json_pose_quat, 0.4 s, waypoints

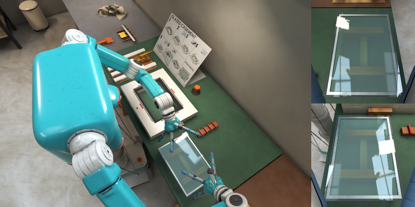R 399 -402 130, -13 72 -68, 79 -35 -51, 126, tips 0 -105 99, 104 0 100, 0 104 100, -104 0 100. L 373 -236 133, 14 -72 -68, -61 -60 52, 126, tips 0 105 99, 104 0 100, 0 -104 100, -104 0 100. Base. Camera 157 -484 967, 18 50 -85, 94 -34 1
{"right": {"position": [0.399, -0.402, 0.130], "rotation": [0.380, -0.812, -0.427, -0.122], "gripper": 0.126, "thumb": [0.000, -0.105, 0.099], "index": [0.104, 0.000, 0.100], "middle": [0.000, 0.104, 0.100], "ring": [-0.104, 0.000, 0.100]}, "left": {"position": [0.373, -0.236, 0.133], "rotation": [0.354, 0.875, -0.272, 0.188], "gripper": 0.126, "thumb": [0.000, 0.105, 0.099], "index": [0.104, 0.000, 0.100], "middle": [0.000, -0.104, 0.100], "ring": [-0.104, 0.000, 0.100]}, "base": [0.000, 0.000, 0.000]}

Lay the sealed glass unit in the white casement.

{"right": {"position": [0.400, -0.400, 0.088], "index": [0.105, 0.000, 0.099], "middle": [0.000, 0.105, 0.099], "ring": [-0.105, 0.000, 0.099]}, "left": {"position": [0.373, -0.237, 0.088], "index": [0.106, 0.000, 0.099], "middle": [0.000, -0.106, 0.099], "ring": [-0.106, 0.000, 0.099]}}
